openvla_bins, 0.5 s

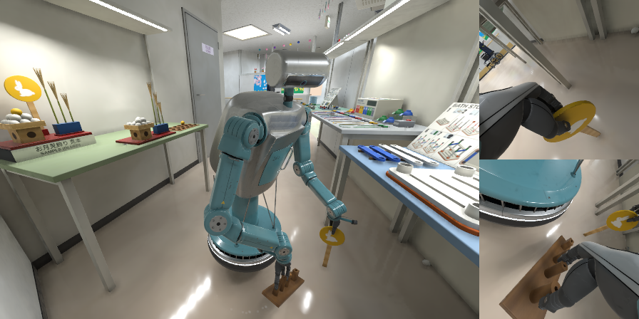R 178 531 756, -15 99 -5, 56 13 82, 78, tips 16 4 125, 21 97 127, 5 96 126. L 533 407 990, -1 96 27, -43 24 -87, 13, tips 15 -33 125, 21 -61 126, 4 -61 125. Base. Camera 1036, -1 -93 -37

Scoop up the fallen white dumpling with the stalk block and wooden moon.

128 128 128 128 128 128 168 128 128 128 128 128 128 128 128 128 128 114 123 113 126 140 35 128 128 128 128 128 128 128 128 128 128 128 128
